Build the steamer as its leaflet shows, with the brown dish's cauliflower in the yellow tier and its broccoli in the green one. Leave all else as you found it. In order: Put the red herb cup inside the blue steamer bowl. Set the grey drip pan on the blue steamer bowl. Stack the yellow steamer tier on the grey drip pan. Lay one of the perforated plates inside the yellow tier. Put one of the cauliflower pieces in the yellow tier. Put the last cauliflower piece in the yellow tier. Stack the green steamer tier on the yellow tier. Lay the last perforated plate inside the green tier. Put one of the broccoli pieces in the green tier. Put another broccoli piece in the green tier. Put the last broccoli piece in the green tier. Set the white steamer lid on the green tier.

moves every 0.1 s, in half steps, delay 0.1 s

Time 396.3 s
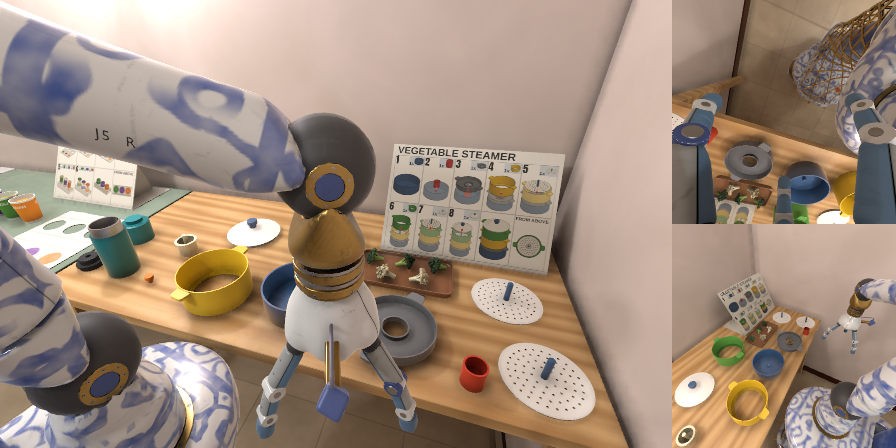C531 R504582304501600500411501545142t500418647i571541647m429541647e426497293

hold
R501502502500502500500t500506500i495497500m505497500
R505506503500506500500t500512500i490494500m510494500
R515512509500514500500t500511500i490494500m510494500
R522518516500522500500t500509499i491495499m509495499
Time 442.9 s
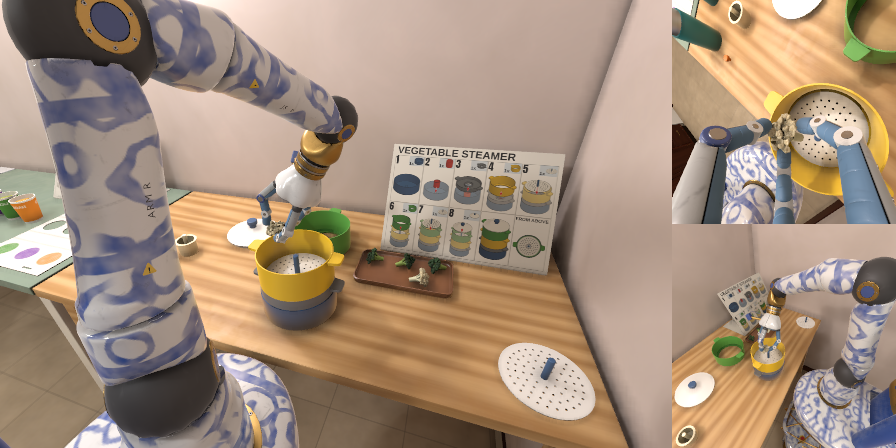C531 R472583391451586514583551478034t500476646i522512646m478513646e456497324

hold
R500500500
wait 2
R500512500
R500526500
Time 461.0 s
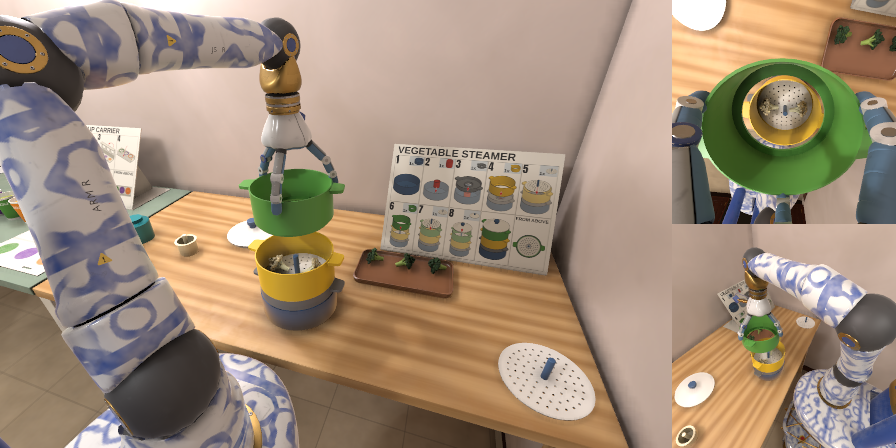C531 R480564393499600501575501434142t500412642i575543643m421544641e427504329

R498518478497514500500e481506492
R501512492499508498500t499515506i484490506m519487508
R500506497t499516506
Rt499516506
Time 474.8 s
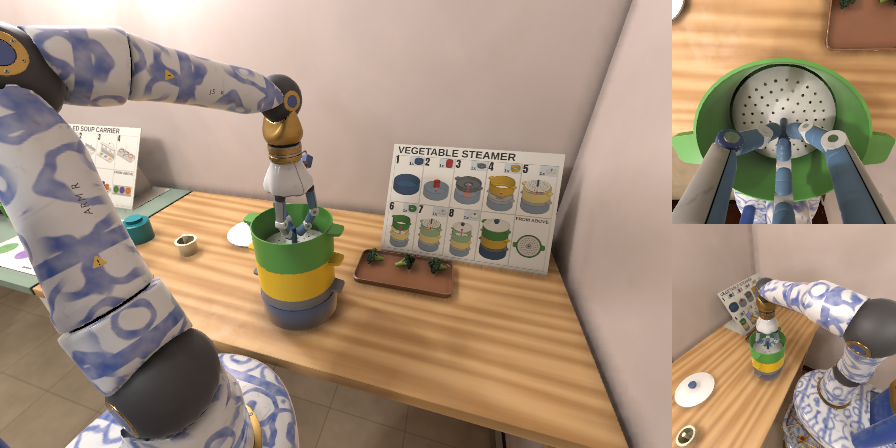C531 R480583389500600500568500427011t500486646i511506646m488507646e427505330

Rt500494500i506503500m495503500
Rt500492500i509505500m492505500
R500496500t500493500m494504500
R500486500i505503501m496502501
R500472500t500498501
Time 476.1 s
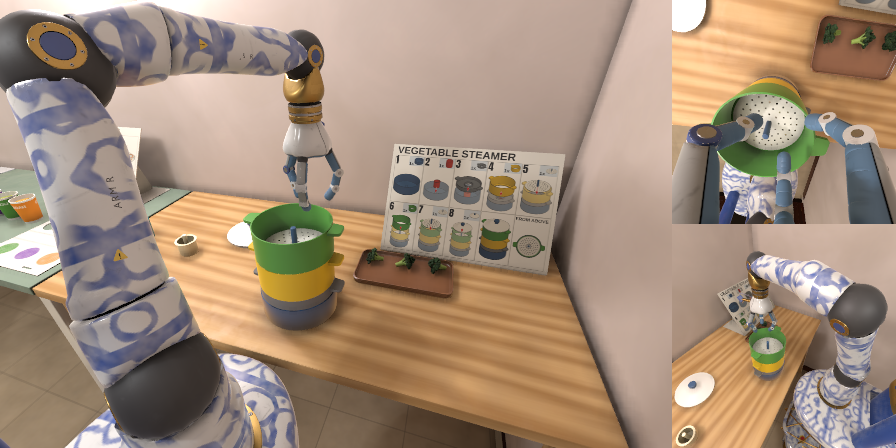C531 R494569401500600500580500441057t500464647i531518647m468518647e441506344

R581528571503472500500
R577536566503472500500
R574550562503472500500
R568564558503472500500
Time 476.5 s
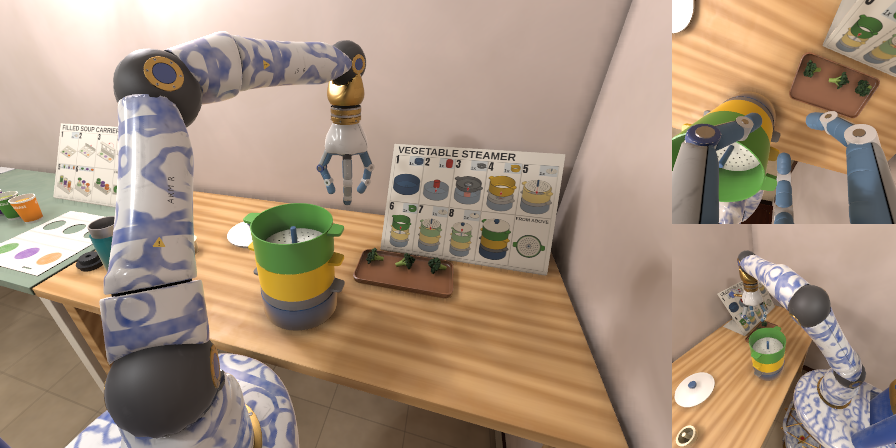C531 R511575416500600499591500459058t500463647i532518647m468519647e455517361

R557578550503472500500e545556554
R542590538502472499500
R529596528502472499500
R522594518504474499500
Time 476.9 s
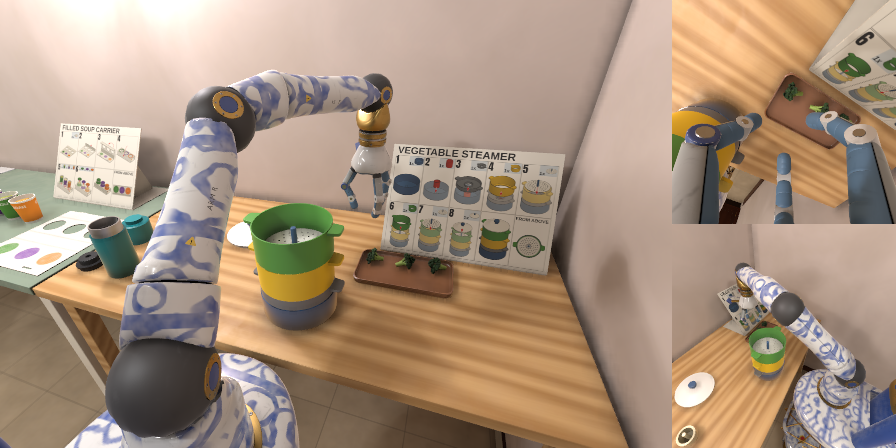C531 R522592426500600499598500479058t500463647i532518647m468519647e464528371

R512582509503478498500
R504566505502484499500
R500544503500488500500
R500524500
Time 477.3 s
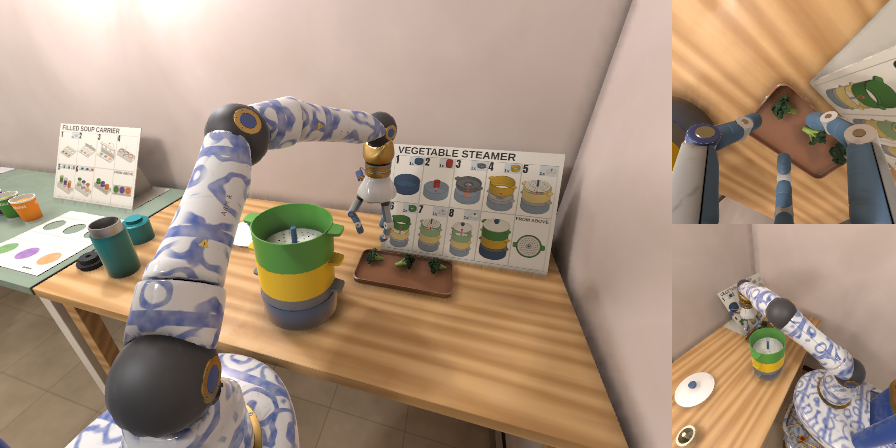C531 R524609428500600500600500494058t500463647i532518647m468519647e465533374

R499510498502498499500
hold
hold
R500500500
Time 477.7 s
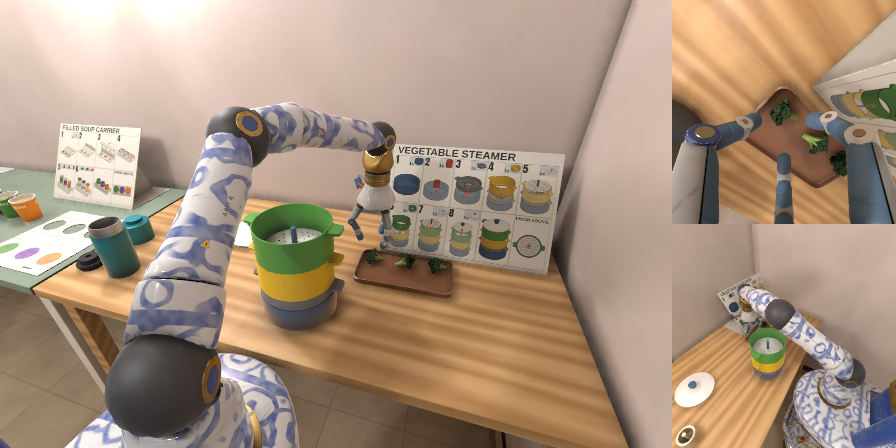C531 R524611428500600500600500496058t500463647i532518647m468519647e465533374

R497512502
R495530504
R495548504
R495558504t500503500i497499500m503498500e496528518
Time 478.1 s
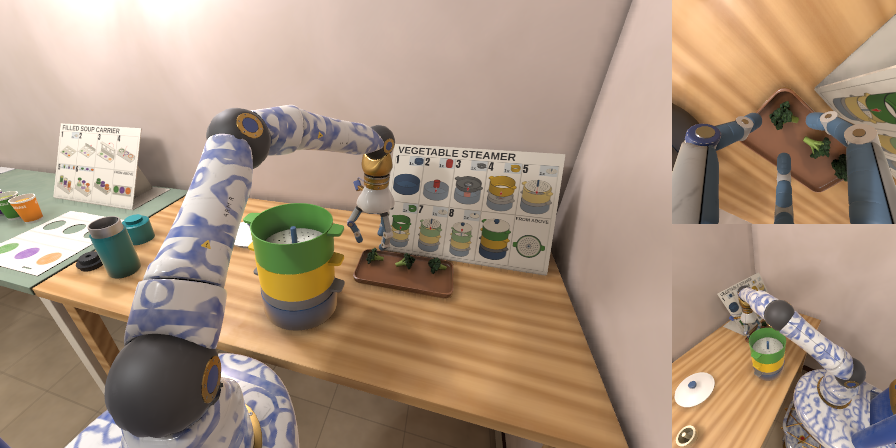C531 R524616428500600500600500496058t500463647i532518647m468519647e465535376

R497548502t500509500i492496500m508496500
R500532500t500512500i489494500m511494500
R502514499t500512500i489494500m511494500
Rt500512500i489493500m511493500
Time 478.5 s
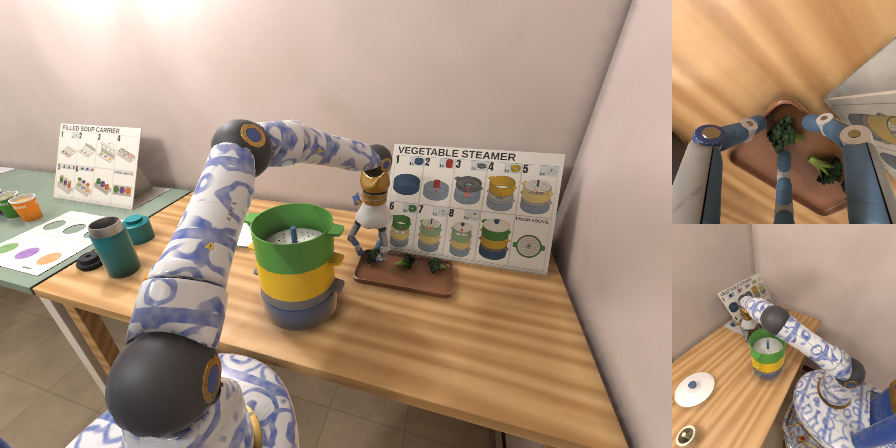C531 R523625429500600500600500496040t500473647i524514647m476514647e465539378

Rt500512500i489493500m511493500
Rt500502499i498499499m503498499
Rt500504497i494496496m507495496
Rt500508495i489494493m512493493
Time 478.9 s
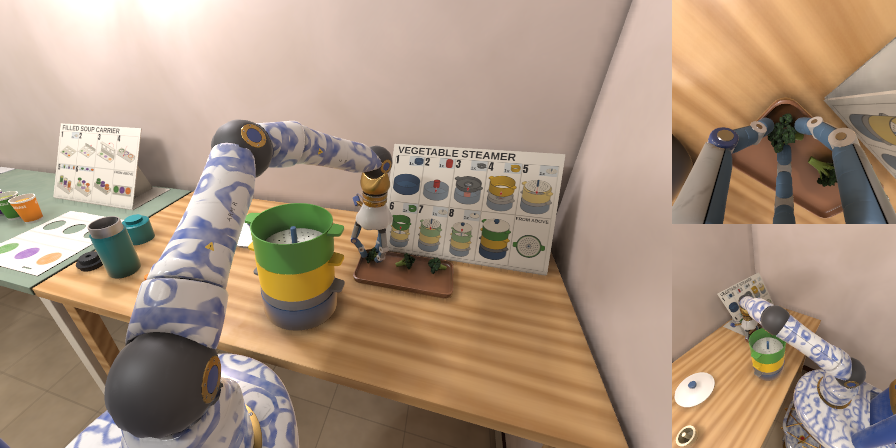C531 R523625429500600500600500496031t500477648i520512648m479512649e464538378

Ri490494495m511493494
Rt500507497i492496496m509495495
hold
hold
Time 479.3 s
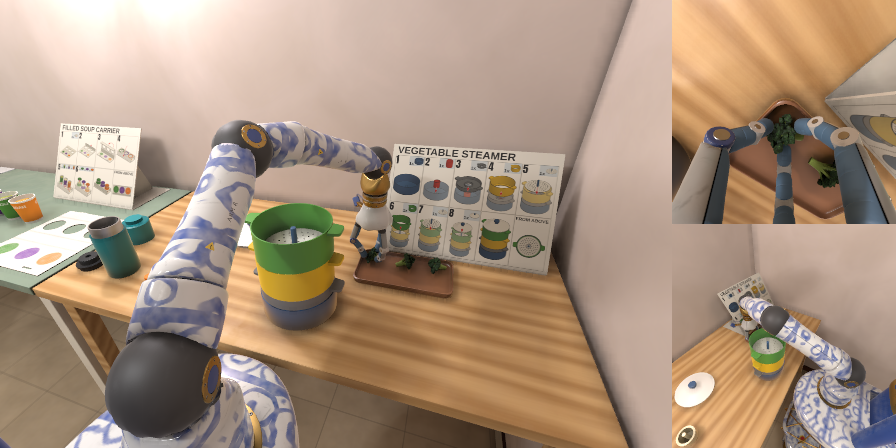C531 R523625429500600500600500496030t500478647i520511647m480512647e464539378

hold
R500486500
R500472500
R499448498502504503500
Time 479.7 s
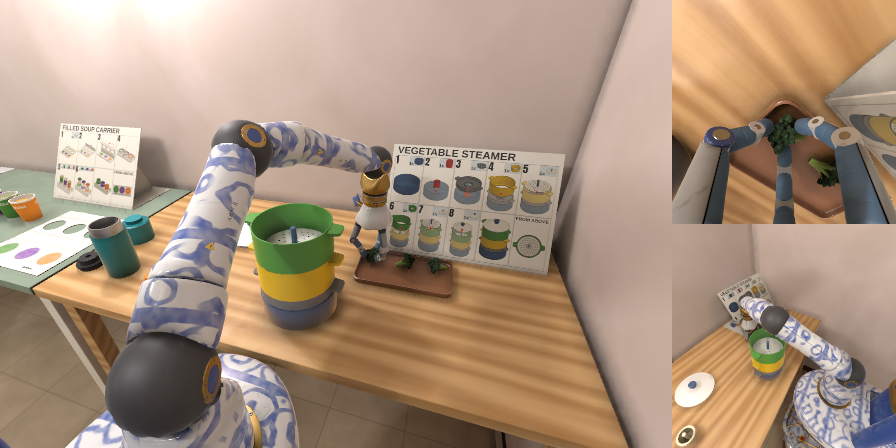C531 R523623429500600500600500496030t500478647i520511647m480512647e464537377

R499424498505512506500
R498406497509518511500
R493398495510522513500i492496497m508494497
R489394489508524514500t500507497i491496496m509493496e500458467
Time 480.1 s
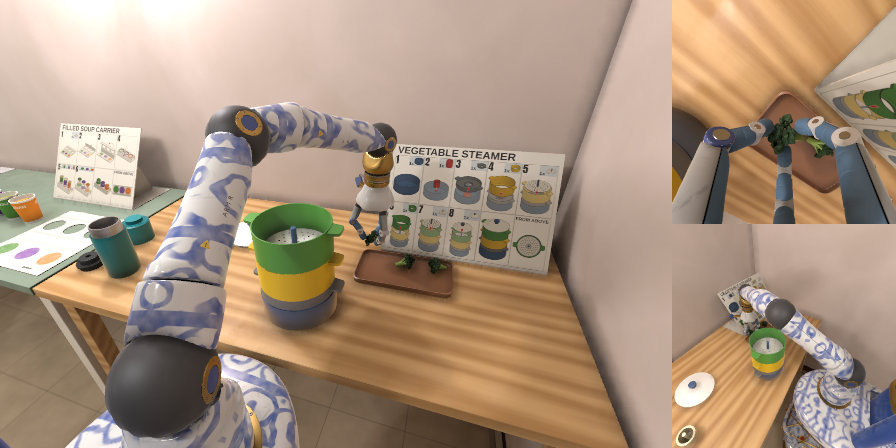C531 R523606428495600506599506486030t500478647i520511647m480512647e466528371

R480396485510524515500t500508497i490495496m510492496
R471400479510524515500t500509496i489494495m512492494
R462406471508522517500
R449414464508522517500
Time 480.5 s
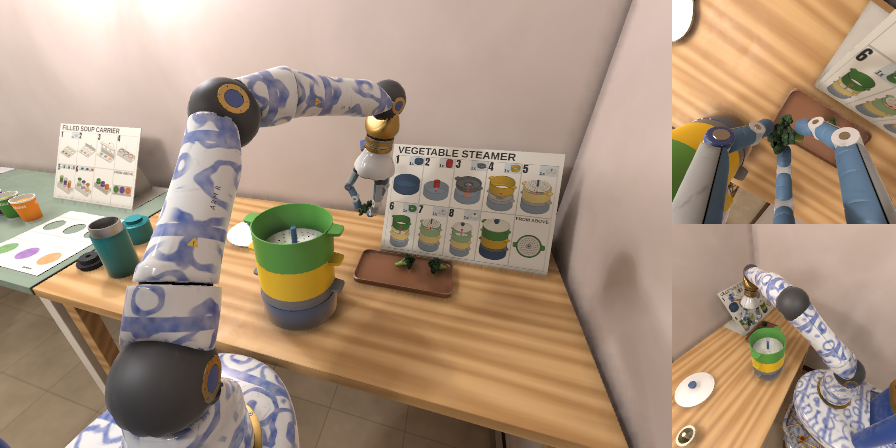C531 R517583424486598515594518470030t500478646i519512646m479512647e463517361

R440426456505522516500
R429440449505522516500
R423456444506524518500e461446408
R416468439505522519500
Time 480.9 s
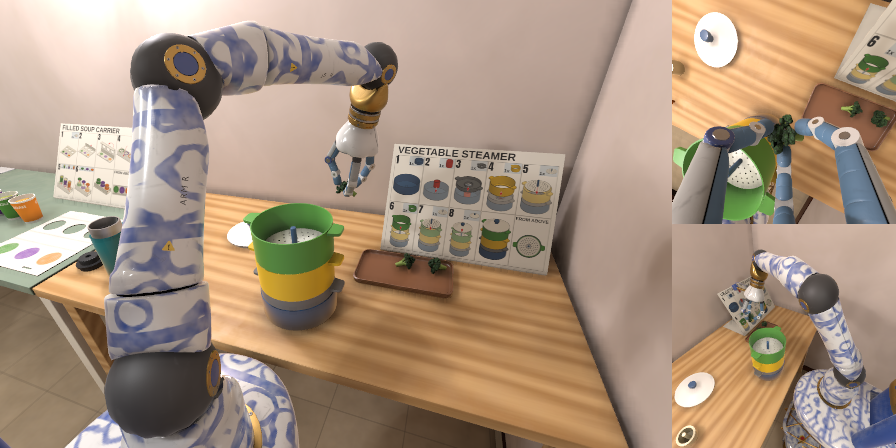C531 R503568415477594524584531456029t500478646i519512646m480512647e455504343

R413476438503520520500
R416482439502520519500
R423488441501520517500
R436500451502516516500
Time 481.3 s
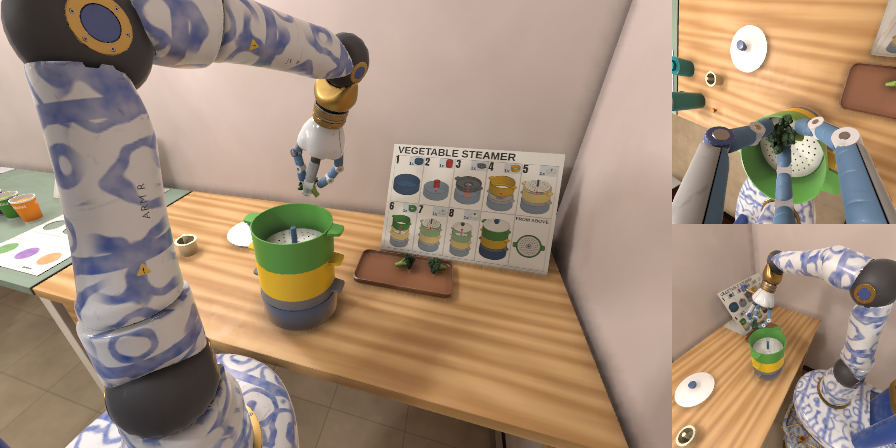C531 R484563402469589532570544444029t500478646i519512646m480512647e463495309

R450506463503512513500
R468510479501508507500
R485512491499504506500
R496510498t500506498i493496497m508494496
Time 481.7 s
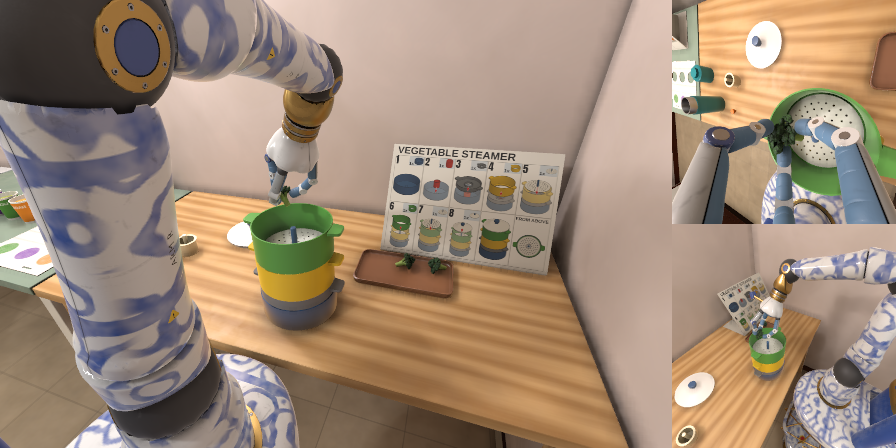C531 R475565395465586537561551439029t500478646i519512646m480512647e473497296

R499504498
hold
Rm509494496
hold
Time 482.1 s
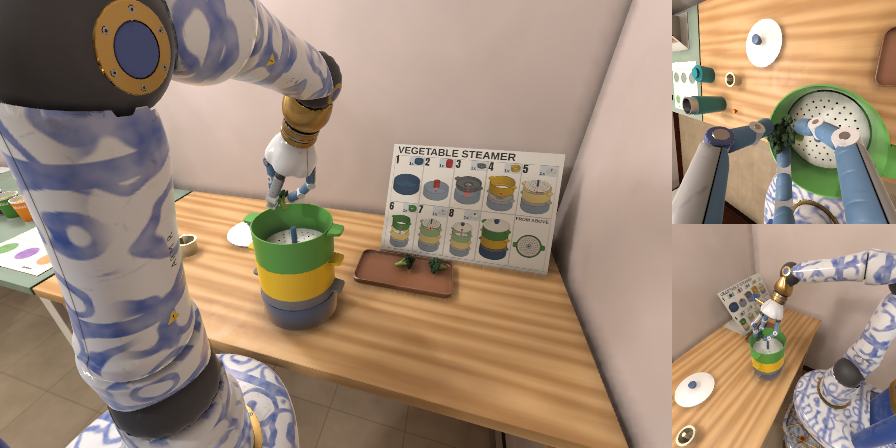C531 R474566395464586536561551439030t500478647i519512646m479512647e473497296

hold
R500510500
R499524498
R499544498
R500560500
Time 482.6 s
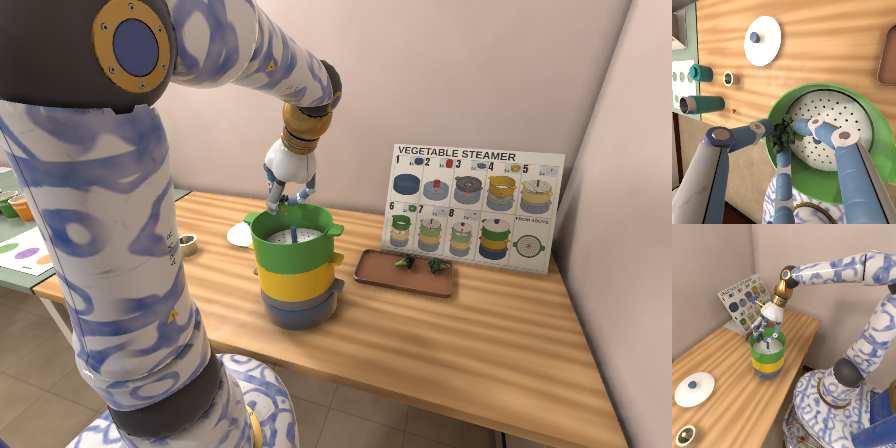C531 R474571395464586536561551439030t500478647i519512646m479512647e472497297

R500560500
R500550500t500508497i491495497m511493496
R500534500t500509497i490495496m512493495
R501522502500502500500t500508497i491495497m511493496
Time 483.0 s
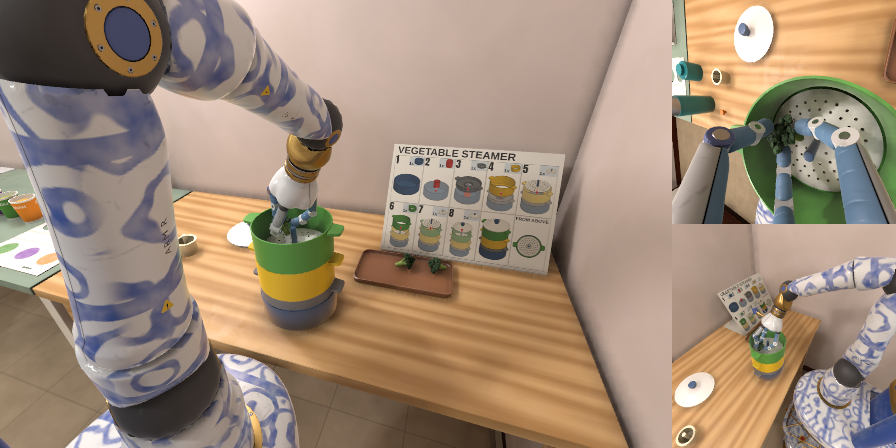C531 R474583395464586536561551439030t500478647i519512647m479512647e469496303

Rt500506497i493496497m509494496
R500502500
hold
hold
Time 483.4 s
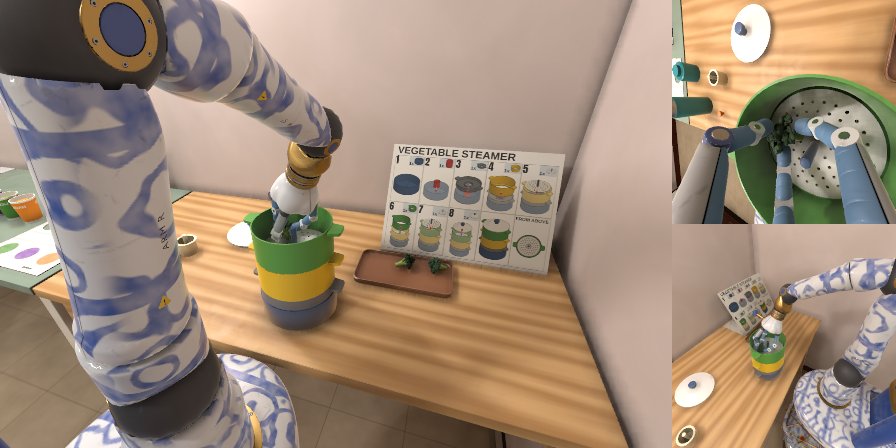C531 R474584395464586537560551439030t500477646i520511647m479512647e468496304

Rt500505499i494497498m507496497
R500498500t500502499i498499499m502498499
R500496500t500499500i501500500m499500500
Rt500499500i501501500m499501500
Rt500498500i502501500m499501500
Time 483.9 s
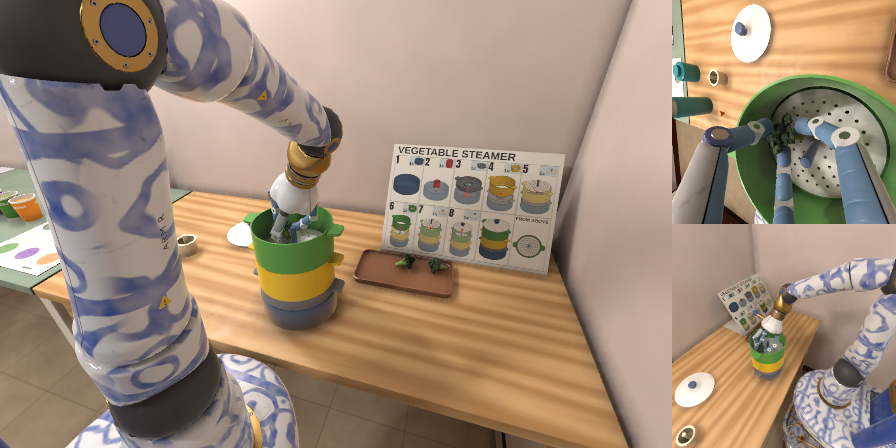C531 R474583395464586537560551439033t500476646i521512647m478513647e468496304

Rt500498500i502501500m498501500
Rt500496500i504502500m497502500
hold
hold
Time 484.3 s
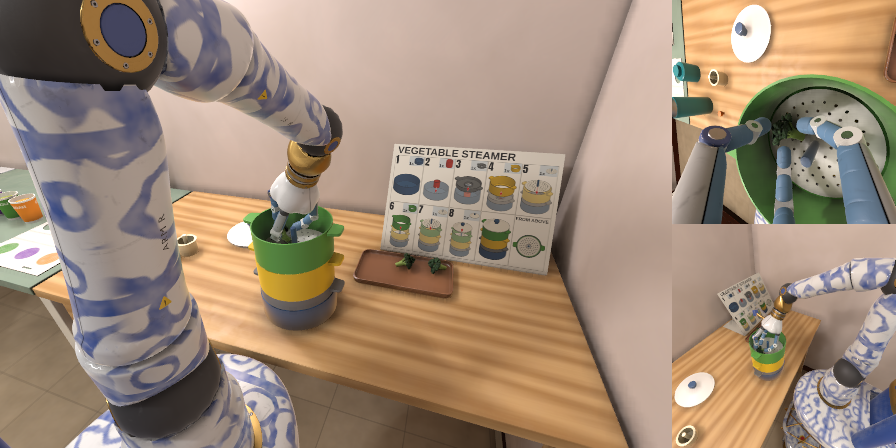C531 R474583395464586537560551439039t500473647i523513647m476514647e468496304

Rt500499500
R500496500t500499500
R500486500
R500472500
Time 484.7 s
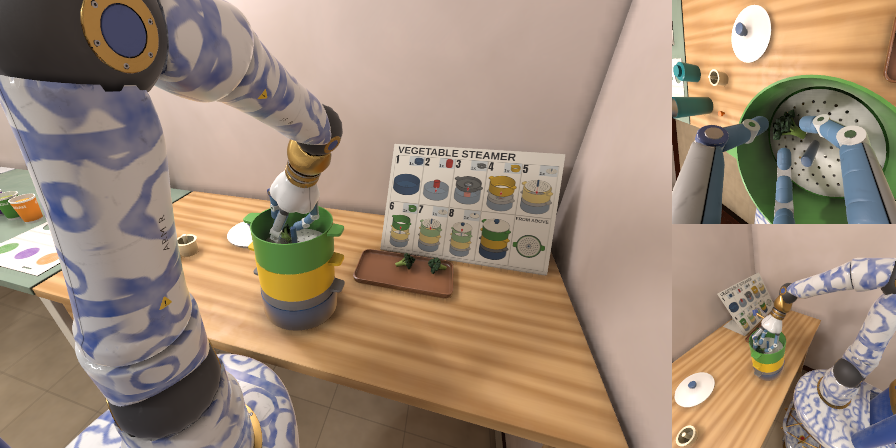C531 R474582395464586536560551439042t500471647i525514647m475515647e469496303

R502446499500498500500
R503430500500494497500t500497500i502501500m498501500
R512434506504484492500t500492500i507504500m493503500e511502489
R524448511506474485500
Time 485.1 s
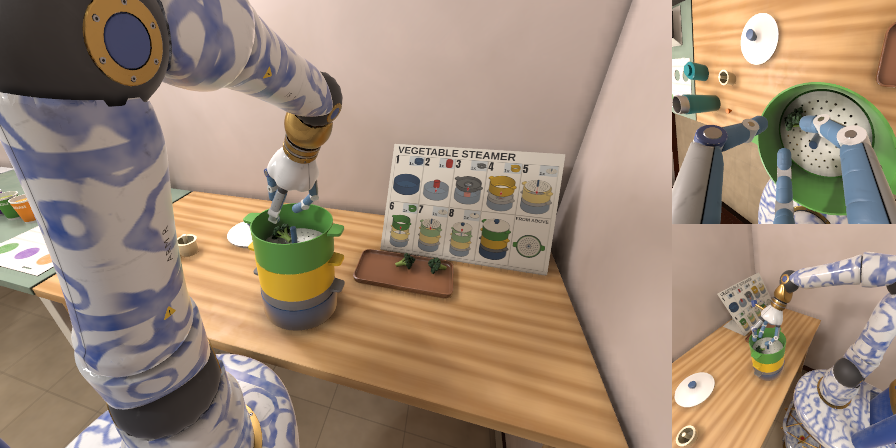C531 R475569395465587535565550443047t500468647i527515647m473516647e472497298

R542470518506470482500m495503499
R553488522504468482500
R555498525504468482500e402498615
R555504525506468482500e407512624
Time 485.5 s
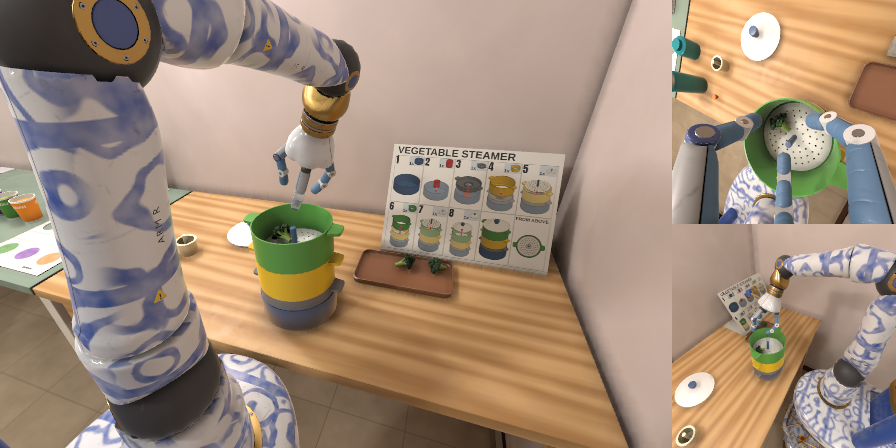C531 R486565399469590531583541463058t500463647i532518647m468519646e459496314

R557512524506468482500e446522613
R559518523505466483500e483526592
R557520521502466483500
R556520522502468483500
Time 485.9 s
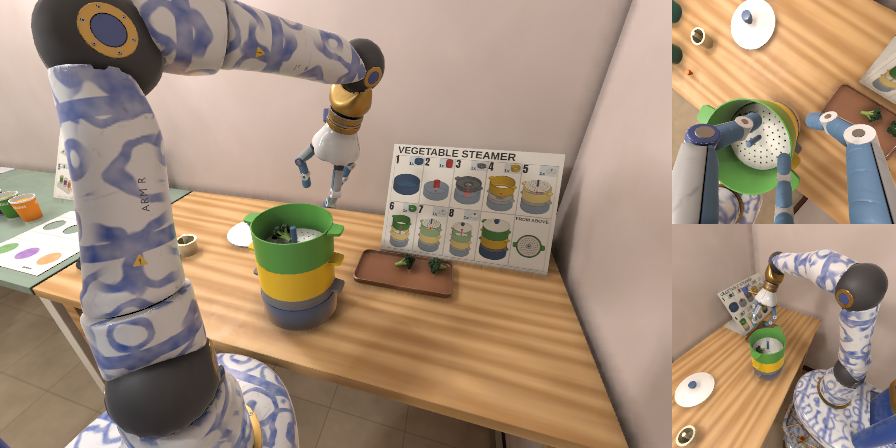C531 R499568404474593526594530487058t500463647i532518647m468519646e453501336

R556520522503468485500
R554520521503466485500
R554520521503466485500
R554522521502466486500
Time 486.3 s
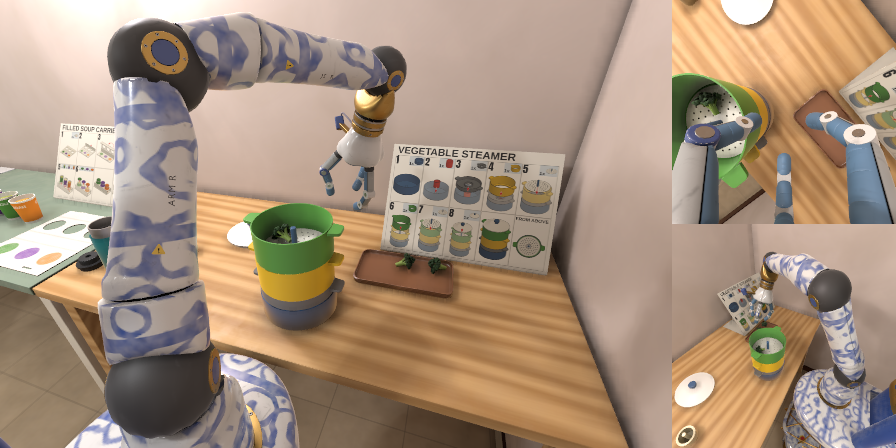C531 R511573409479595521597519512058t500463647i532518647m468519646e459507348

R554524521502466486500
R552524520502466486500
R550526519500466487500
R552528520500466487500
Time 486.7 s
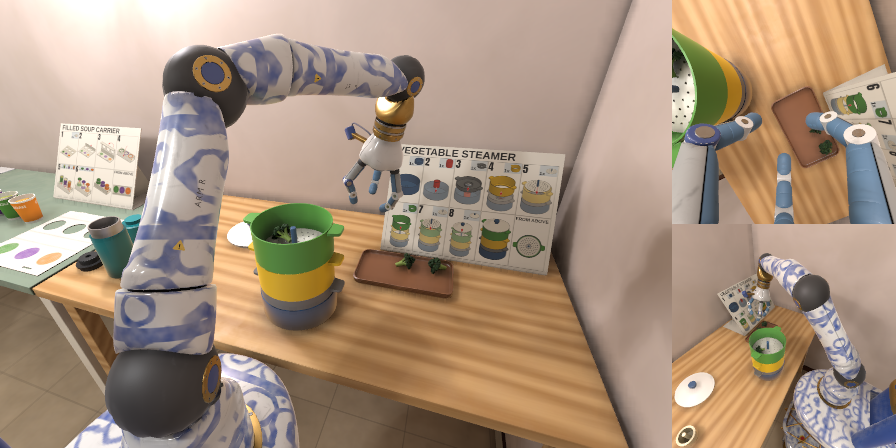C531 R523578413483597516592510538058t500463647i532518647m468519646e467514357

R549532520500466487500
R546534517500466487500
R545536518499466488500
R542540518499466488500
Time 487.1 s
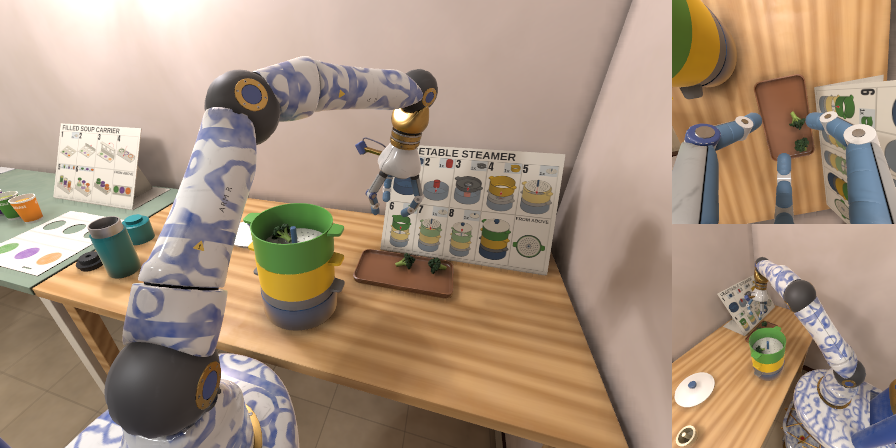C531 R534586417489599510579503561058t500463647i532518647m468519646e475522363

R538546516499466488500e524536527
R535548513498464491500e523538526
R533550512498464491500
R526552510497466490500
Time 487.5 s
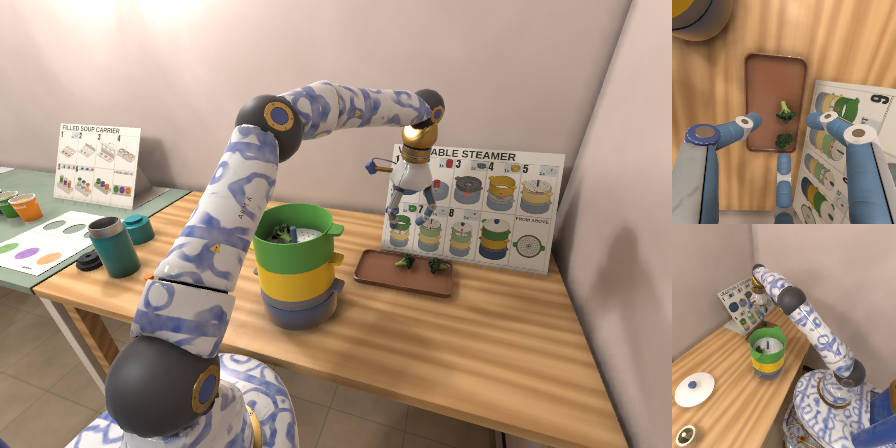C531 R542596420493600506560499580058t500463647i532518647m468519646e481530368

R519554508495466491500
R512552506497468492500
R508546504497474492500
R503536500496480495500
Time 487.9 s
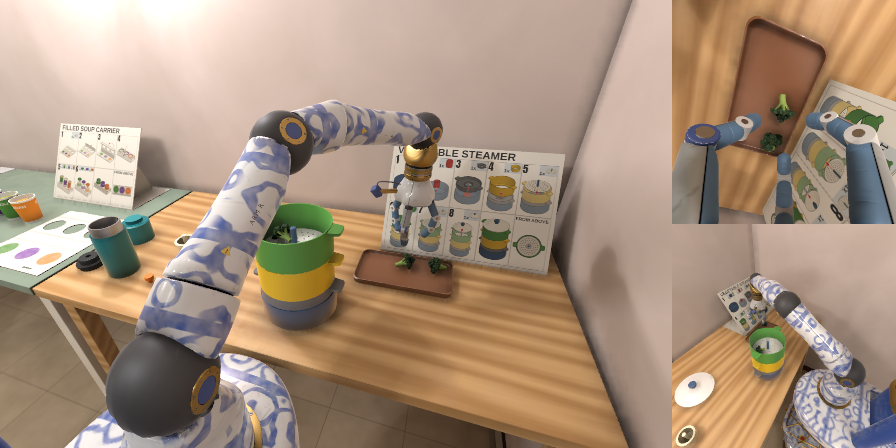C531 R545608421498600501539499592058t500463647i532518647m468519646e482535372

R501522502498486497500
R500512500499492498500
hold
R500502500
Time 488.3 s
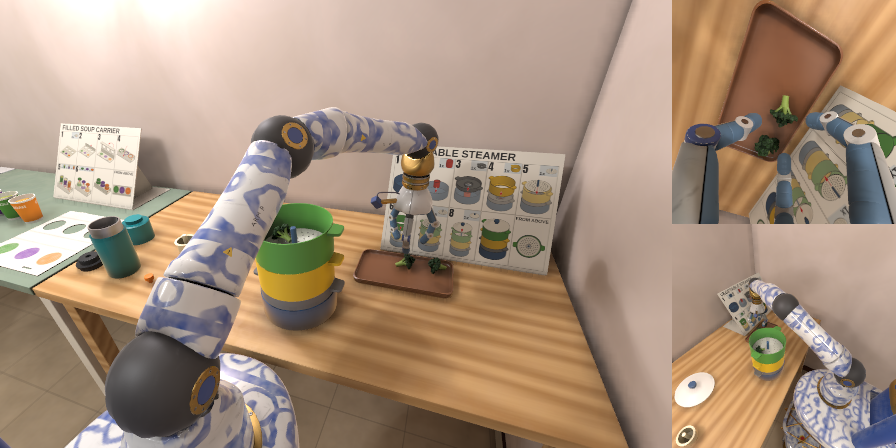C531 R545611422500600500532500595058t500463647i532518647m468519646e482536372

hold
hold
R500514500
R500530500
R500548500
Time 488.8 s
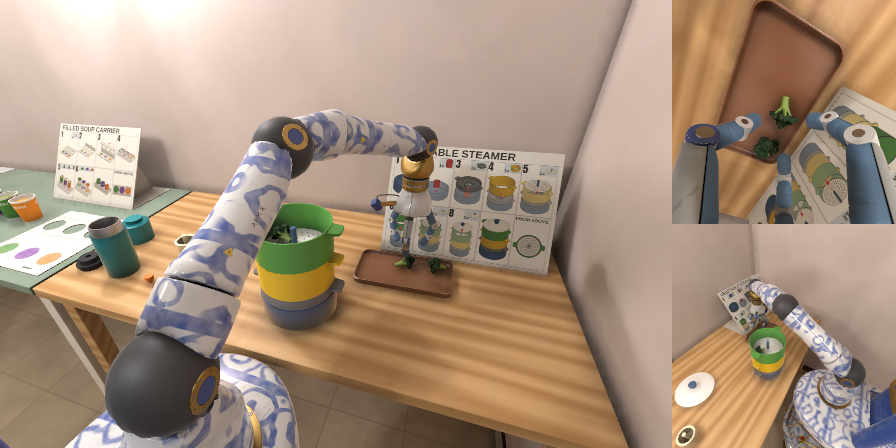C531 R545615422500600500532500595058t500463647i532518647m468519646e482537373

R500558500t500503500i497498499m502499500
R500548500t500509500i492495499m507496500
R499530498t500512500i489494500m510494500
R499512498t500512500i490494500m510494500
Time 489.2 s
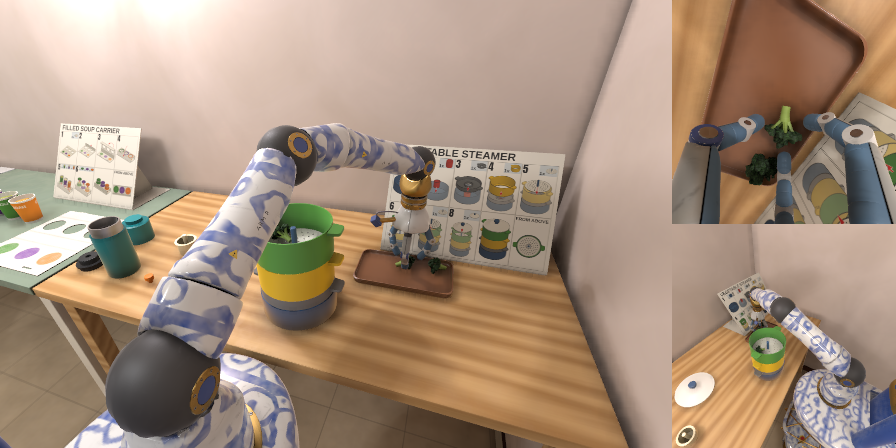C531 R545625422500600500532500595044t500471647i526515646m473516646e483541375

R500502500t500512500i490494500m510494500
Rt500501499i499499499m501499499
Rt500504497i495497497m505496497
Rt500508496i490495495m510494495
